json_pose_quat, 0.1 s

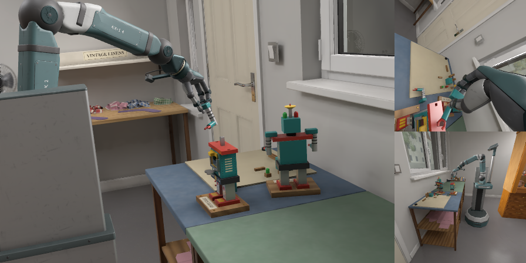R 295 -485 320, -9 -28 -95, 65 -74 16, 17, tips 15 30 124, 24 62 126, 6 62 125. Base. Camera -1067 -76 557, 94 -26 -22, -29 -95 -8
{"arm": {"position": [0.295, -0.485, 0.320], "rotation": [0.120, 0.928, 0.340, -0.091], "gripper": 0.017, "thumb": [0.015, 0.030, 0.124], "index": [0.024, 0.062, 0.126], "middle": [0.006, 0.062, 0.125]}, "base": [0.000, 0.000, 0.000]}

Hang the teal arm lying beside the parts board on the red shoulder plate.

{"arm": {"position": [0.262, -0.495, 0.318], "rotation": [0.090, 0.956, 0.273, -0.064], "gripper": 0.002, "thumb": [0.017, 0.047, 0.119], "index": [0.022, 0.053, 0.123], "middle": [0.006, 0.056, 0.123]}}
